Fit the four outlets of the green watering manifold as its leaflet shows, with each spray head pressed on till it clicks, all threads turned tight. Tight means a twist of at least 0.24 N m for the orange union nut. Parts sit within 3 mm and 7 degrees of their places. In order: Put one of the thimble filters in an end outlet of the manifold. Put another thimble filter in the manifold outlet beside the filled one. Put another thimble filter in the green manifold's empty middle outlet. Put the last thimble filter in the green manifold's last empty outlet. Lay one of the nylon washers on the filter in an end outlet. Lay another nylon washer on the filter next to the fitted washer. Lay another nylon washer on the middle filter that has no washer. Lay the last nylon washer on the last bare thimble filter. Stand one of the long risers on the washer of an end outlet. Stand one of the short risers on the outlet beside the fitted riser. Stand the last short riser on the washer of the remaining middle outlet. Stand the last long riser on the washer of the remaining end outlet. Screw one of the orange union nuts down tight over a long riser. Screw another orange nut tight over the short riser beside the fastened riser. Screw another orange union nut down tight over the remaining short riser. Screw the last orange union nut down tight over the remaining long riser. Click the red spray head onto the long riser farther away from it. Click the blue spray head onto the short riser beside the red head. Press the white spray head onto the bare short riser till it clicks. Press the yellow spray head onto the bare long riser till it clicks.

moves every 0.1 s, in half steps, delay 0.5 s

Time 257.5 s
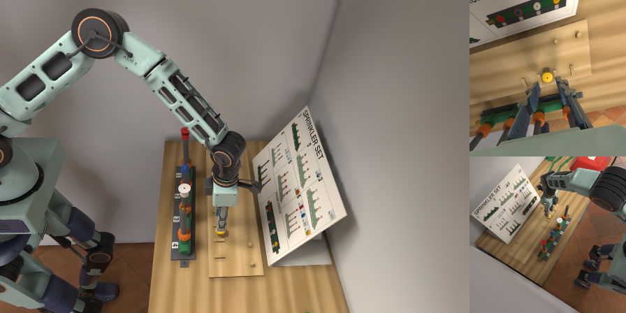C546 R505705385498600500508500400041e440581410

hold
R498514501e503510507
R496528502
R498530501
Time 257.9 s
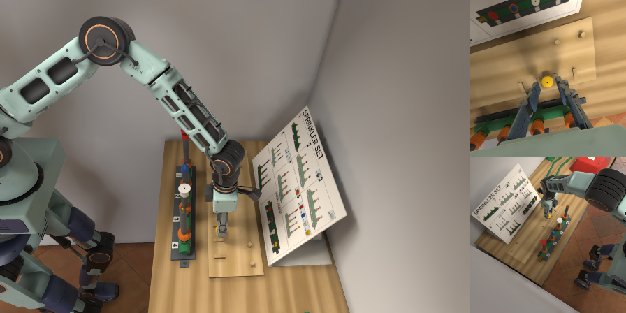C546 R505710385499600500508500400041e442585409

R500522500
R500512500
R501506502
R500502500
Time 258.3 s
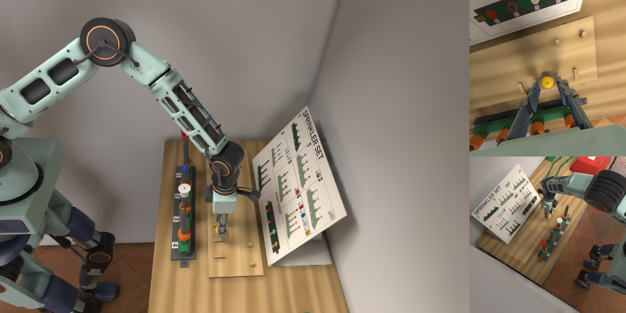C546 R505712385499600500507500400041e443585410

hold
R500500500500500500460
hold
hold
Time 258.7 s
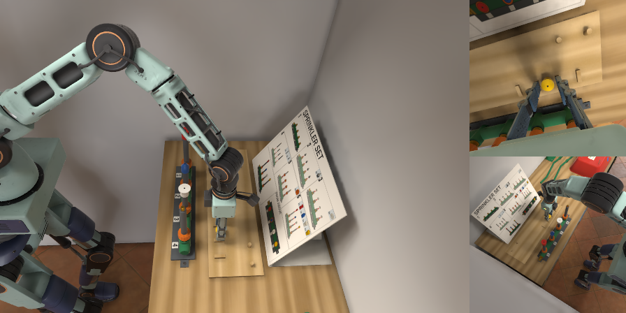C546 R505716385499600500508500400041e445588410

hold
hold
hold
hold
hold
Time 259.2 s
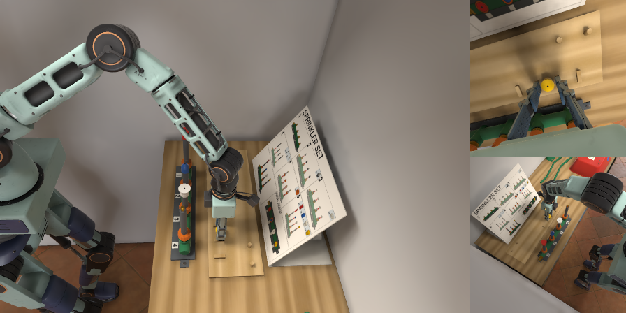C546 R505716385499600500508500400033e445588410

R500478500
R500452500
R497422497
R491404495
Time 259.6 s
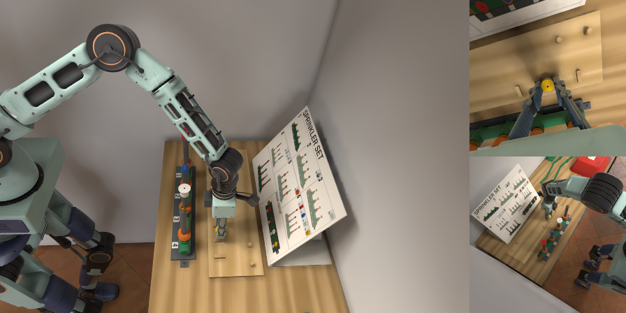C546 R505716385499600500508500400028e445588410

R484396494e452444501
R476396491e450444500
R468398486e445442493
R460402482
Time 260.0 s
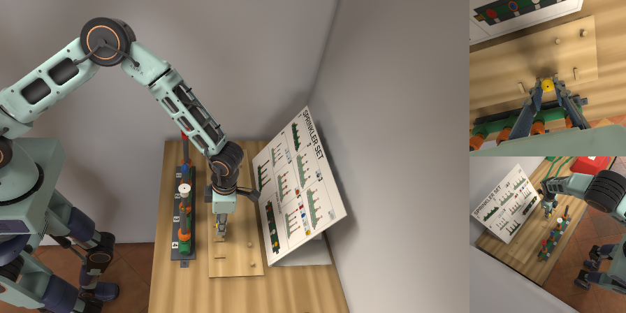C546 R505709385500600500508500400028e443585410

R451408478
R443414474
R436426473
R433444472
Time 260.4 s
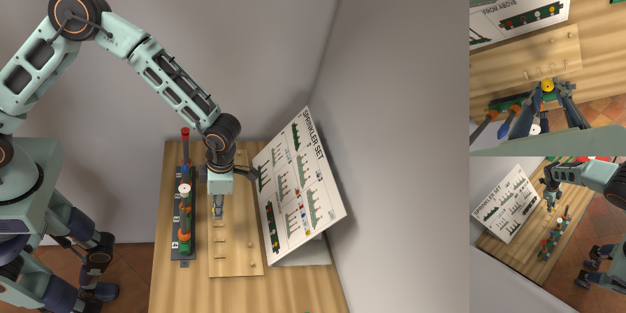C546 R501687383500600500508500400028e432573410

R447478477
R464508483
R483522492
R495520498
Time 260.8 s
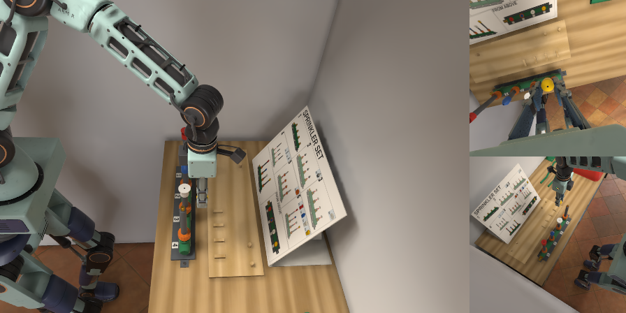C546 R490667378500600500508500400028e417560406

R498512501
R500506500
hold
hold
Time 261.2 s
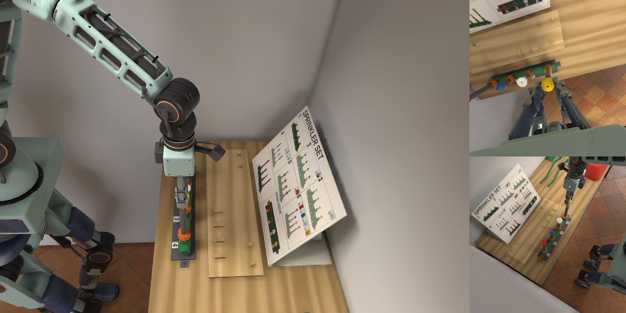C546 R479664374499600500508500400028e407553401

hold
R500508500
R500514500
R500518500
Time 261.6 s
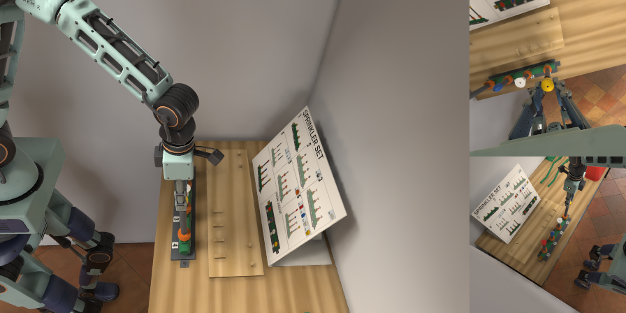C546 R479666374499600500508500400028e408554401

R500516500
R500516500
R500518500e509508511
R500520500
R500524500
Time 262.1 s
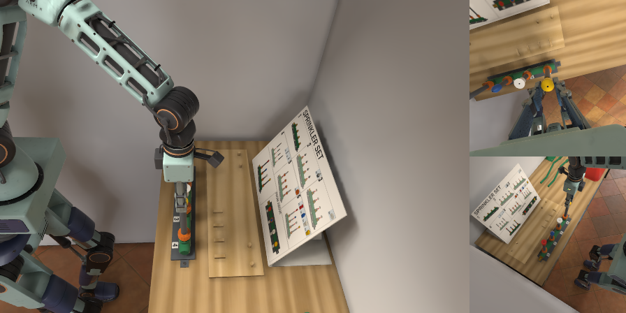C546 R479668374499600500508500400028e409554401

R500520500
R500516500
R500508500
R500502500
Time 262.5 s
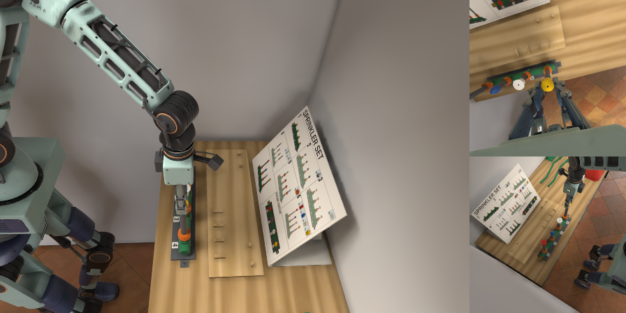C546 R479670374500600500508500400028e410555402

R500498500
R500496500
hold
R500494500
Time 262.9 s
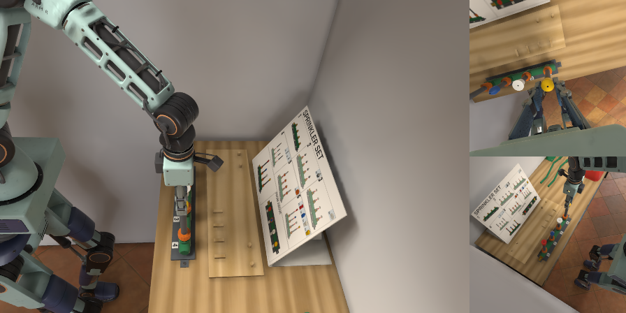C546 R479671374500600500508500400028e411555403

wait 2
R500498500500500500513
R500496500
R500480500
R498460501500500500536
R496440500
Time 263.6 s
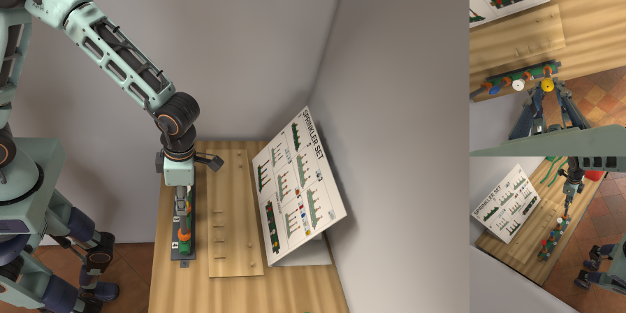C546 R479671374499600500508500400028e410555403

R487430499
R463438496
R443452494
R435472495
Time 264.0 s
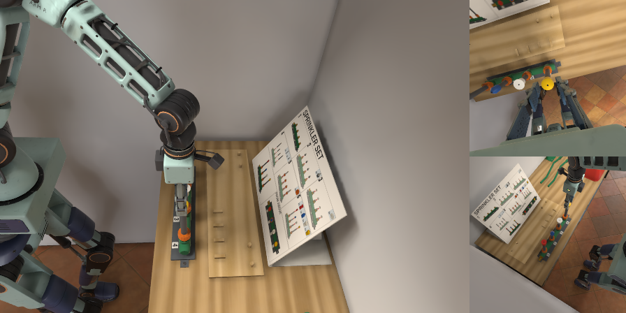C546 R479666374499600500508500400047e408554402

R442486497
R460496498
R477500497
R488500498
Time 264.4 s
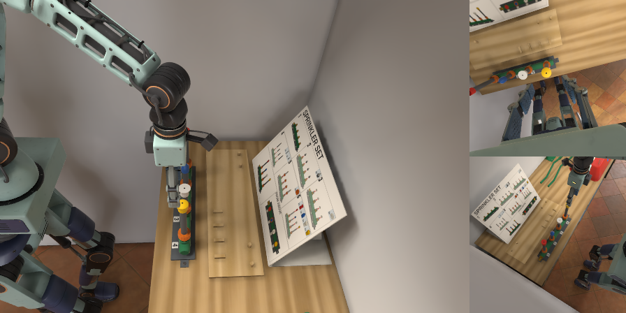C546 R474654374500600500508500400070e399550398

R494500501
R496500500
hold
hold
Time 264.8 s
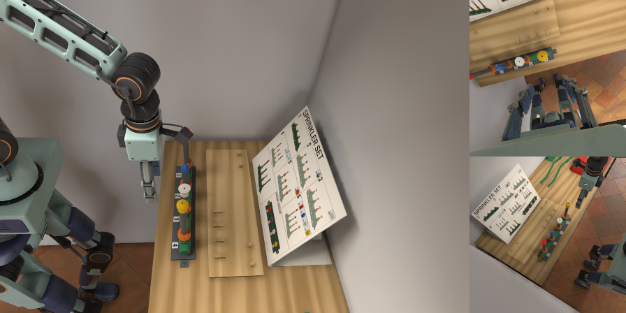C546 R463651373500600500508500400070e385546388

hold
hold
hold
hold
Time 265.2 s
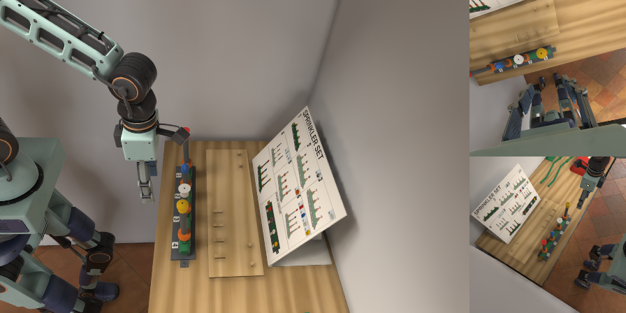C546 R462651373499600500508500400070e383545386

hold
hold
hold
hold
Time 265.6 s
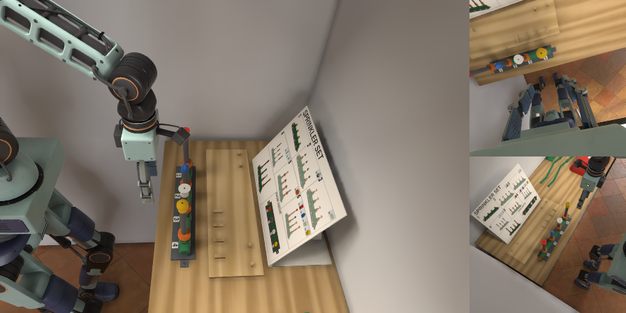C546 R462651373499600500508500400070e383545386

hold
hold
hold
hold
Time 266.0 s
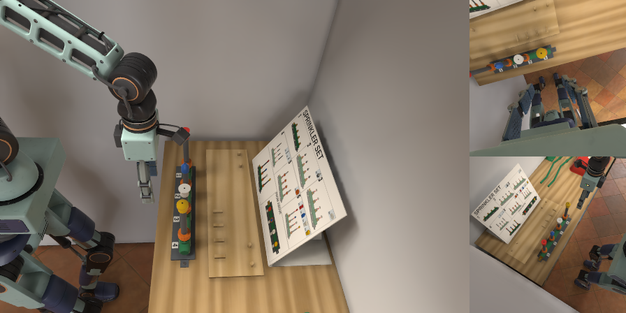C546 R462651373499600500508500400070e383545386

done
